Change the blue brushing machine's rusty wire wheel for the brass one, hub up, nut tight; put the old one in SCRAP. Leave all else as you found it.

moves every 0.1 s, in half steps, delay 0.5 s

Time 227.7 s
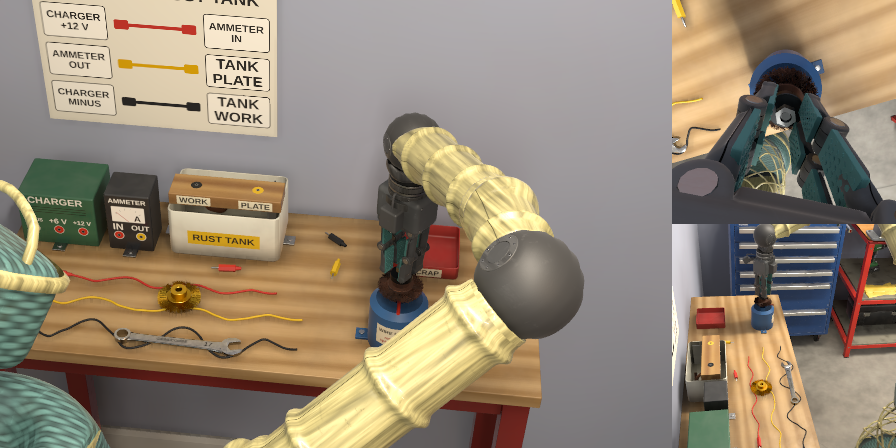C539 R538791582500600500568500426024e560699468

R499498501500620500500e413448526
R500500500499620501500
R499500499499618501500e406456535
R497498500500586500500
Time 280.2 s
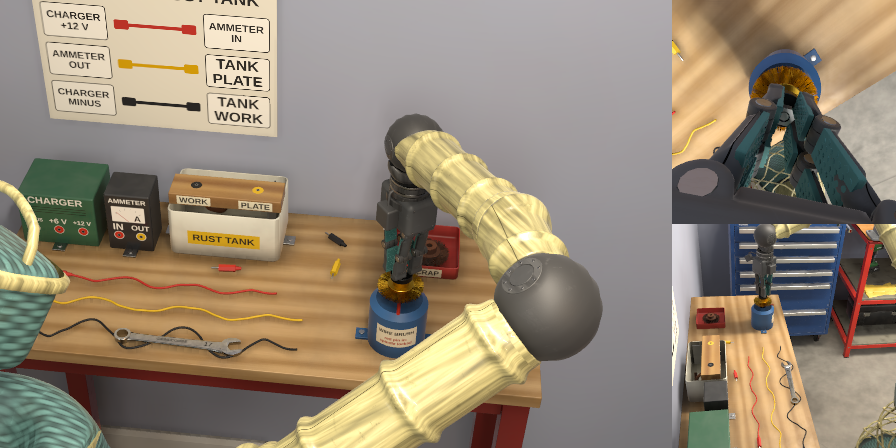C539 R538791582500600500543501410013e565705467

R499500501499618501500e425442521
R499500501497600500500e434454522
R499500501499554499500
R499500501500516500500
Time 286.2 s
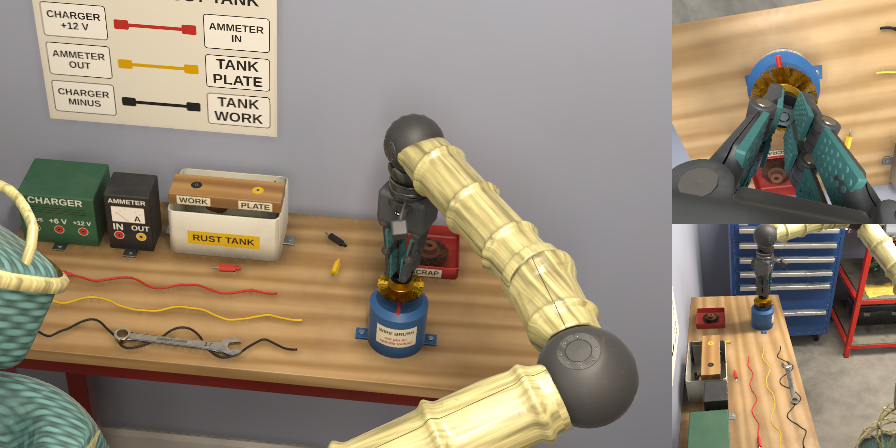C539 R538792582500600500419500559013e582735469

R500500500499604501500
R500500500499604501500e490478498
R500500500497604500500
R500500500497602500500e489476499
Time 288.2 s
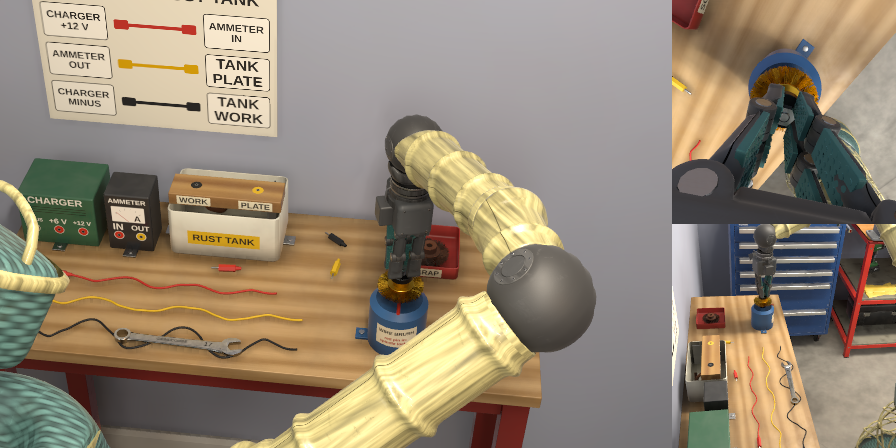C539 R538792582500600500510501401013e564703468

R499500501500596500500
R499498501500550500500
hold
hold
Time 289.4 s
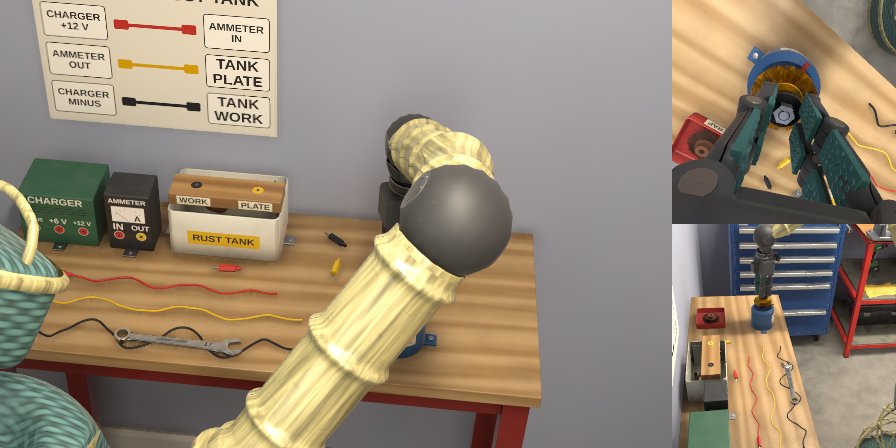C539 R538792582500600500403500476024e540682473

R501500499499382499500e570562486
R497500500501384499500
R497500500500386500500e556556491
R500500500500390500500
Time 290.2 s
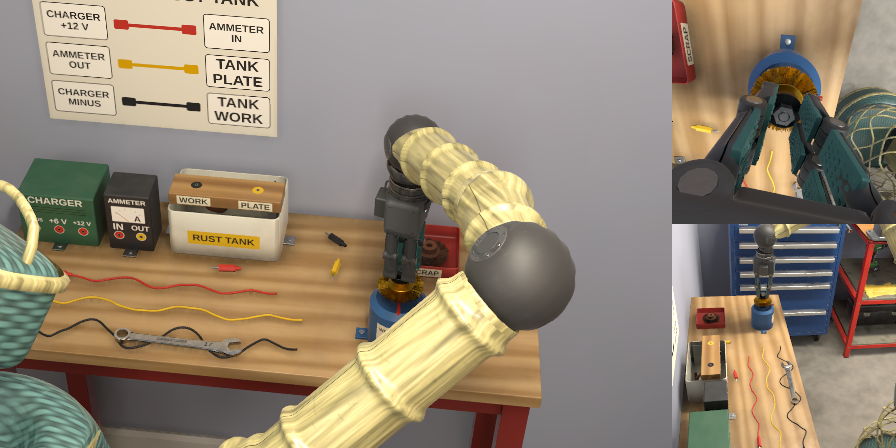C539 R538792582500600500480500402024e558696468

R497500500500392500500
R500502500500392500500e525540502
R500500500501392499500
R499500501501392499500e518534503
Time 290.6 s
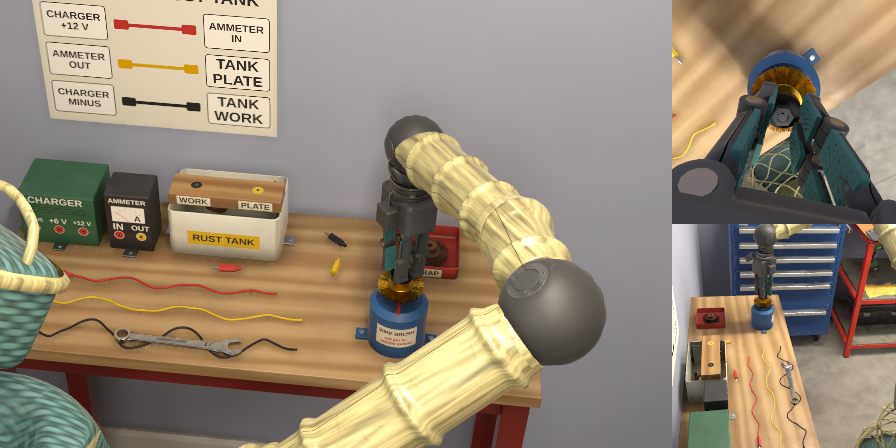C539 R538792582500600500558500419024e568708467

R497498500501394499500
R499500499500396500500e515530502
R499498499500398500500
R500500500500398497500e514528504
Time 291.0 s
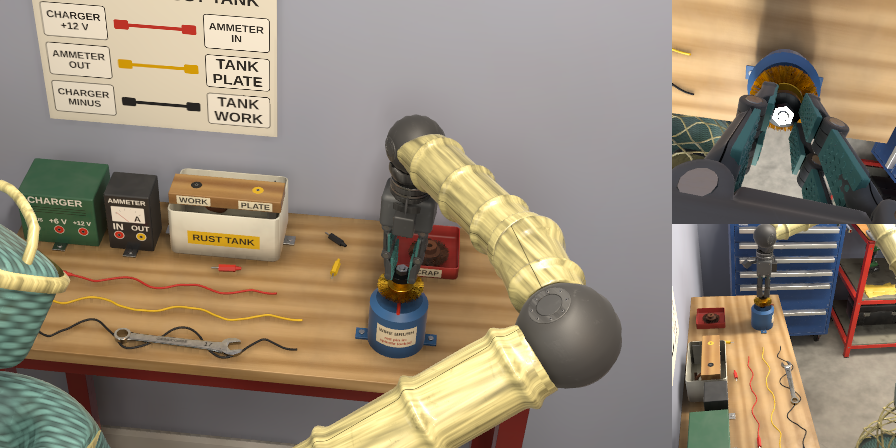C539 R538792581499600500599501487024e574717467

R499500501501396499500
R499500499500396500500
R497498500500398500500e511524503
R497500500501398499500
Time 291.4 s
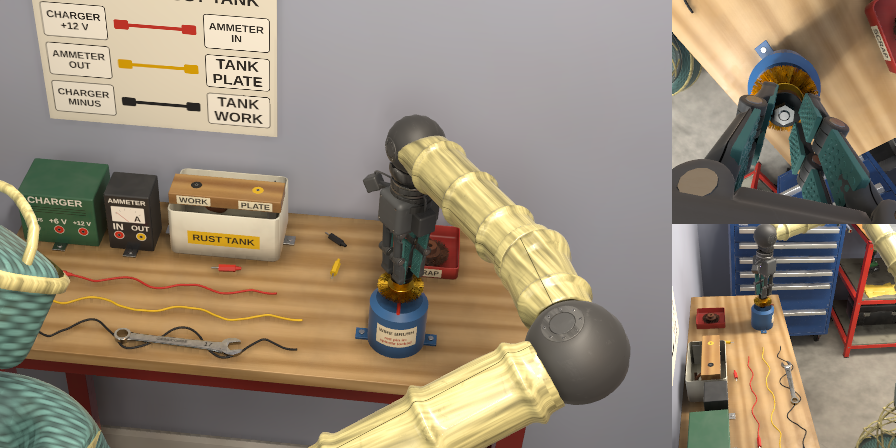C539 R538792582499600500584500554024e577723468

R500500500501396499500
R500500500500396500500e507520505
R499498501500396500500
R500500500501398499500
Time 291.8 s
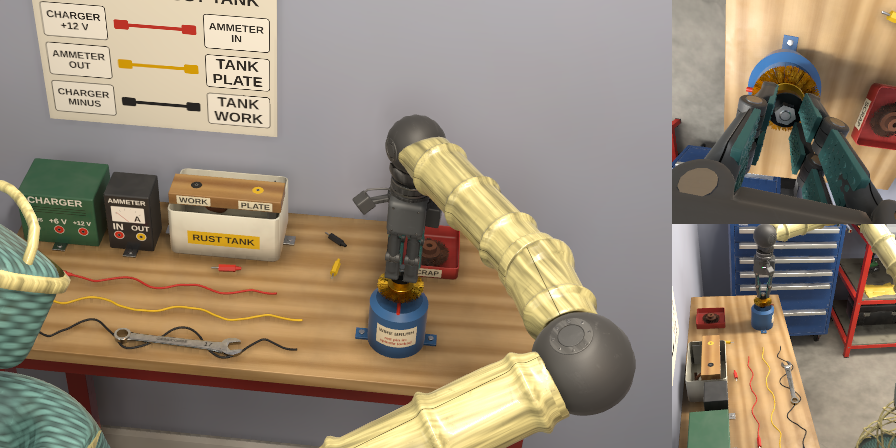C539 R538792581500600500513500599024e580728468

R499498499501398499500e507518502
R499500499500396500500
R499500501500396500500
R500500500501402499500e505516503
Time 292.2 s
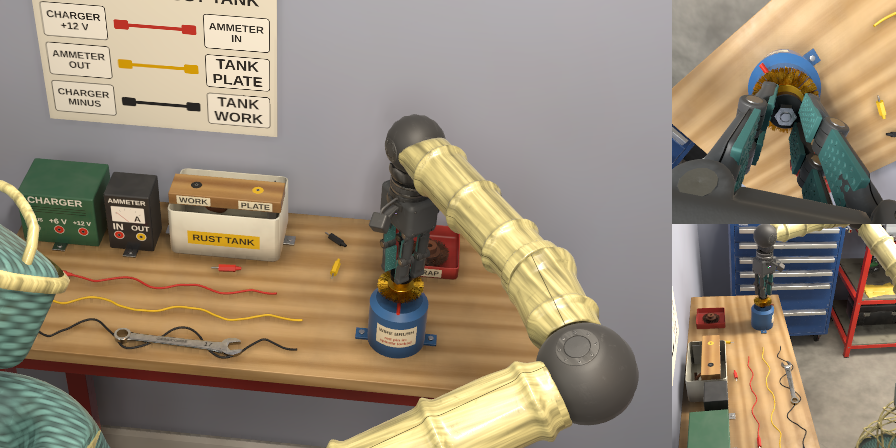C539 R538792582500600500439500579024e582733469

R497498500501436499500
R497500500500476500476
hold
hold
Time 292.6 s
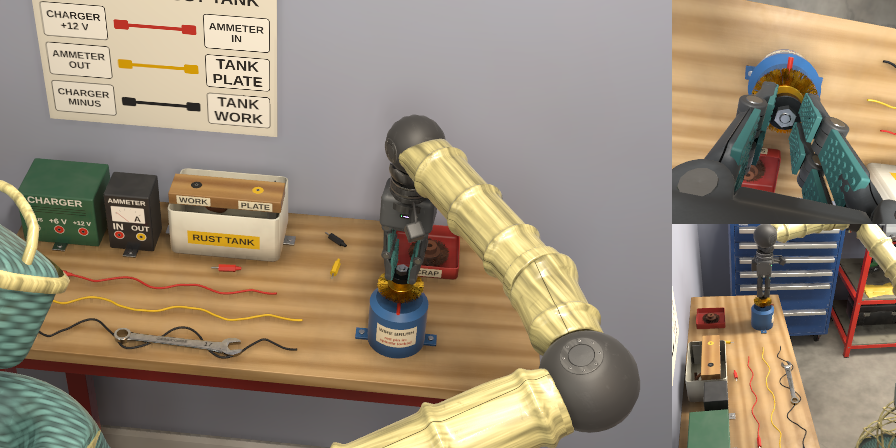C539 R538792582500600500401500513024e583737469

R501498499
R501498499500506500500
R501498499500540500500
R501498499500580500500e496490498
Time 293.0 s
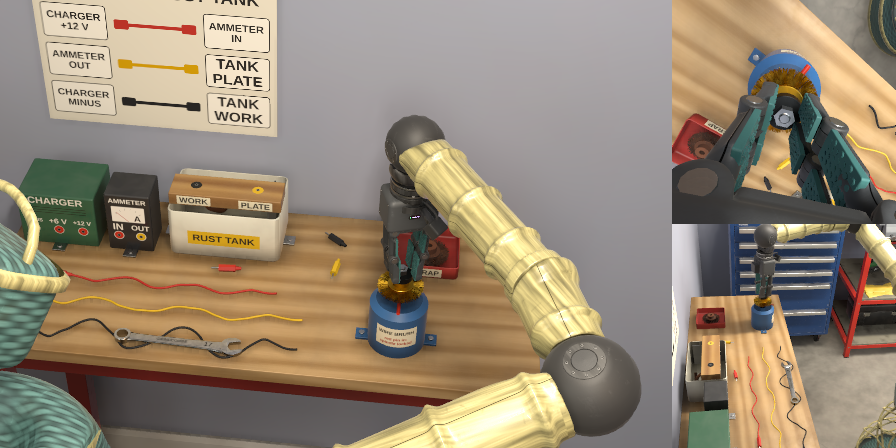C539 R538792582500600500403500475018e584739470

R501498499497602500500
R503498497497608500500e495486497
R503498497500608500500
R503498497500606500500
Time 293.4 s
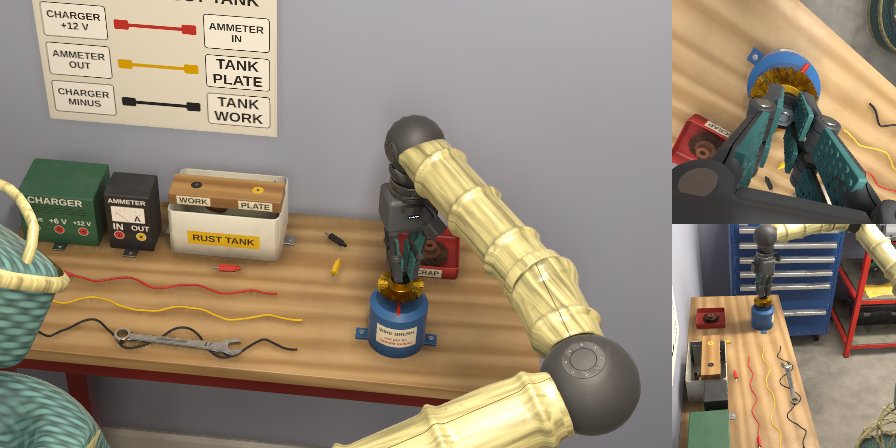C539 R538792582500600500402500480013e584739470

R501498499497606500500e493480498
R501498499497608500500
R501498499499608499500e493480495
R501498499499606499500
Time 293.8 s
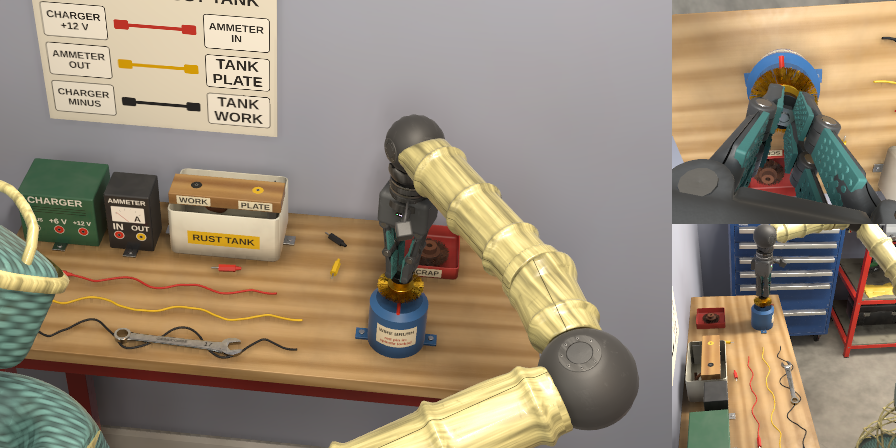C539 R538792582500600500414500552013e583736469

R501498499499606501500
R501498499499608501500e490478498
R501498499499608499500
R501498499499606499500e487474498
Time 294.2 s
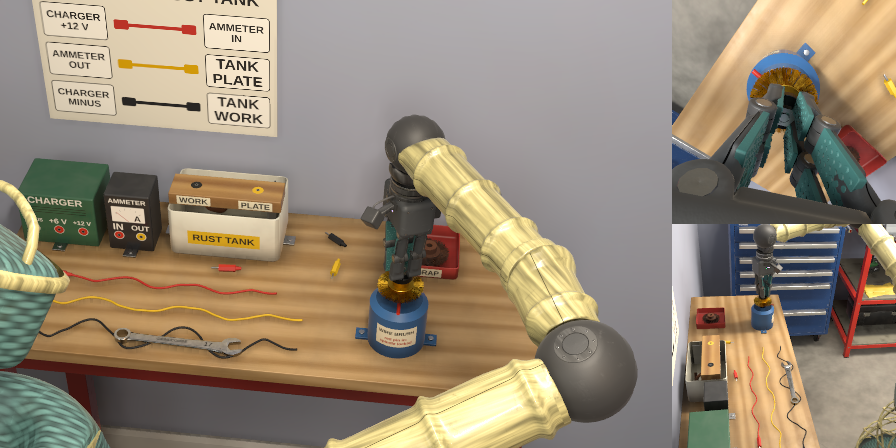C539 R538792582500600500477500597013e581732469

R501498499499606501500
R501498499499608501500e485472498
R501498499497608500500
R500498500497608500500e483468499
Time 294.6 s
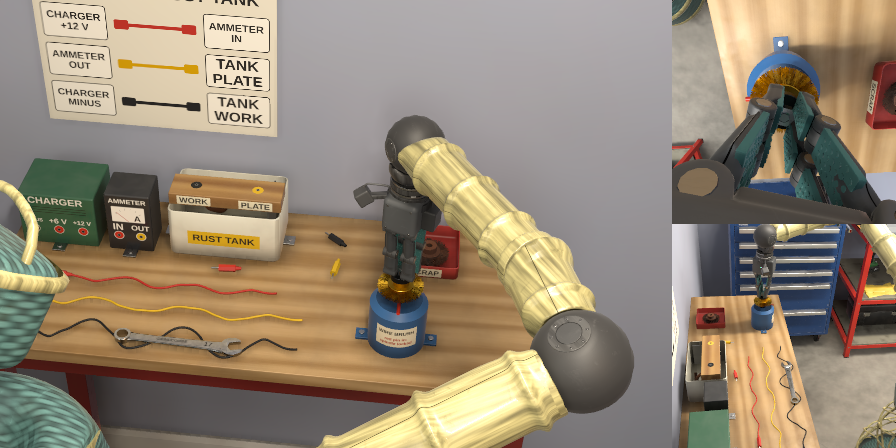C539 R538792582499600500553500585013e579728468

R500498500500608500500
R500498500500606500500e477464499
R500498500499608501500
R500498500499610501500e473460500
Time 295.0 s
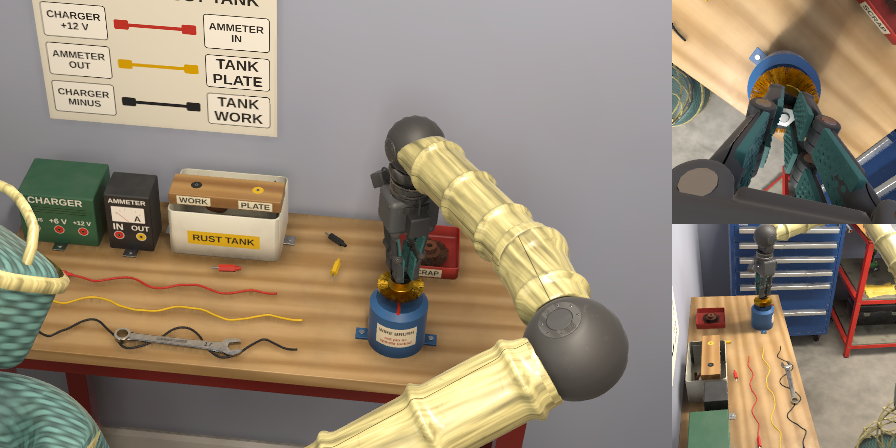C539 R538792582500600500598500522013e577722468

R500498500499610501500
R500498500499610501500e466454504
R500498500497610500500e463452503
R499498499499610499500e457450506
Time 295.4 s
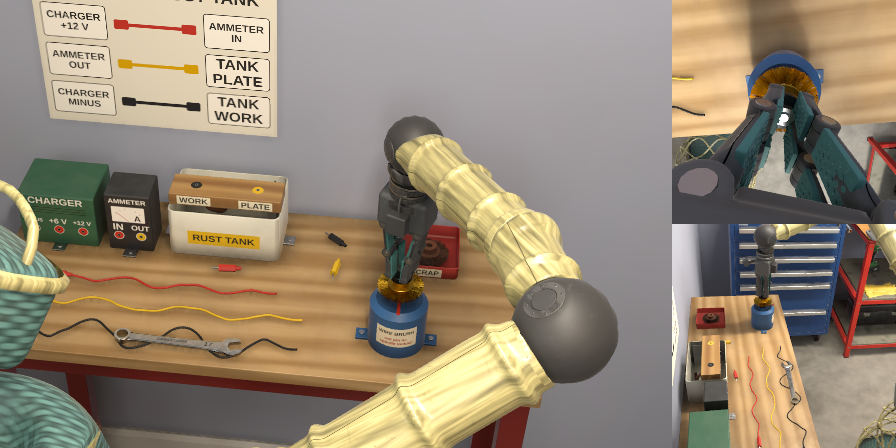C539 R538792582500600501584500445013e572715467

R499498499499612499500
R500498500499612501500e446444511
R500498500500576500500
R500498500499530499500
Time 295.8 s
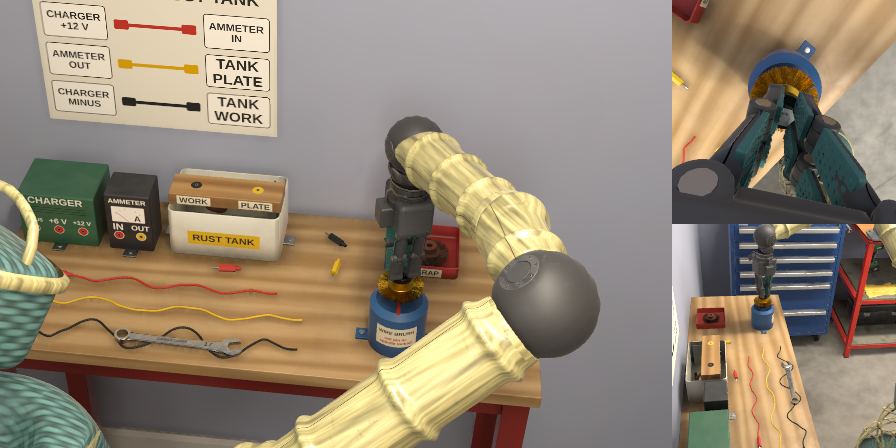C539 R538792582499600500516500401013e566705468

hold
hold
R500498500500500500519
hold
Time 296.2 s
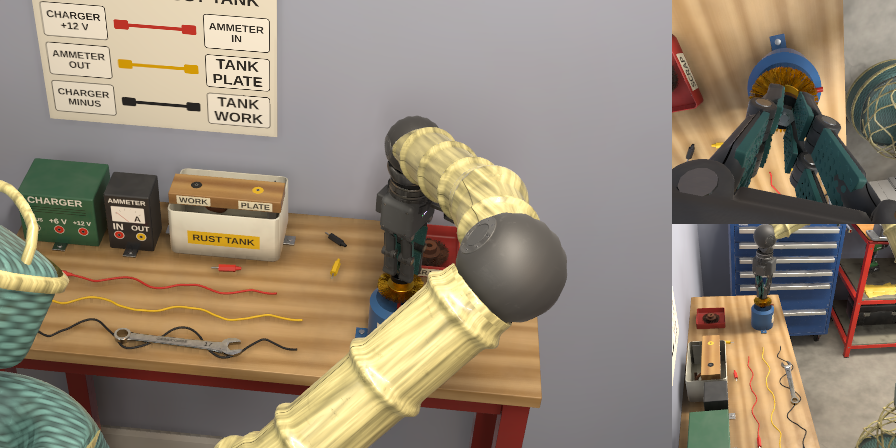C539 R538792582500600500439500420013e555694469

hold
hold
hold
hold
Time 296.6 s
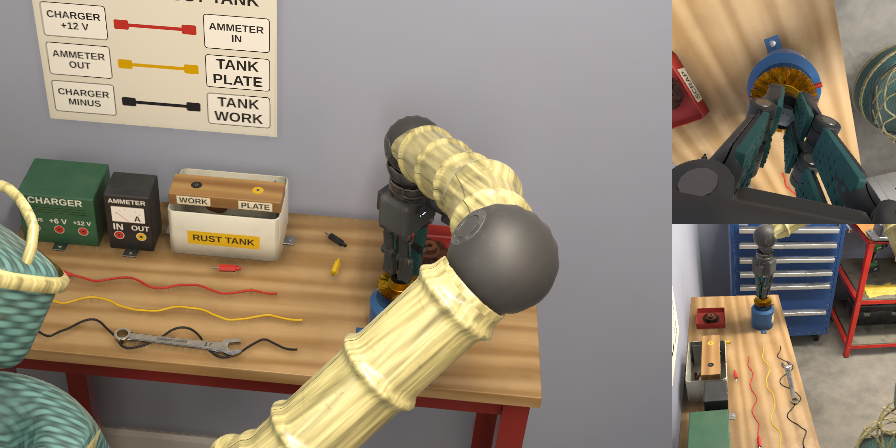C539 R538792582500600500435500424014e553692470

R493476498500490500538
R482456497500478500500e502500485
R452464494501452499500e510508491
R425490491500424500500e515516502
R413508492500406500500e519524512
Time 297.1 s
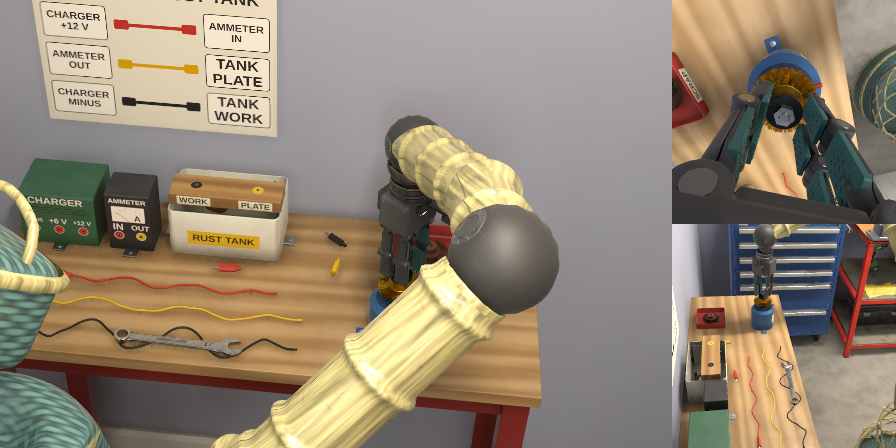C539 R538792582500600500434500424032e553692470

R411514490500396500500e524530518
R416516489500392500500e524534524
R421520492500392500500e522536528
R427522493500392500500e521536532
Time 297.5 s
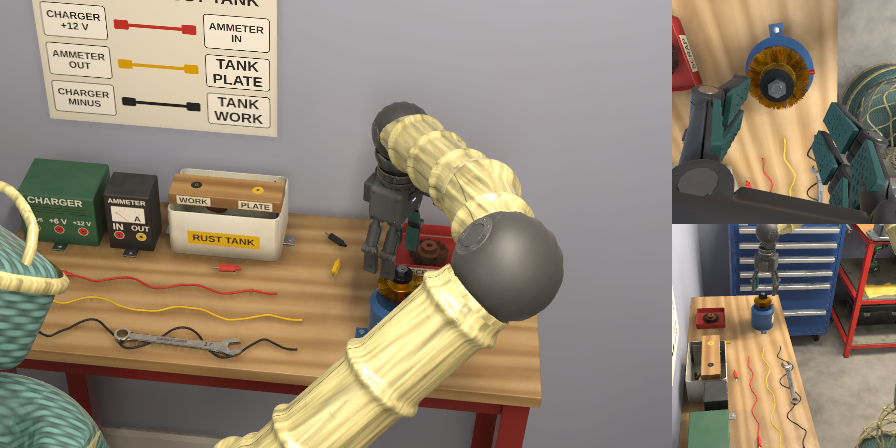C539 R531786581500600501457501410070e554692468

R428522491500392500500e516534534
R428522491500392500500e513532536
R430524493501392501500e510532539
R431524494500392503500e507530542
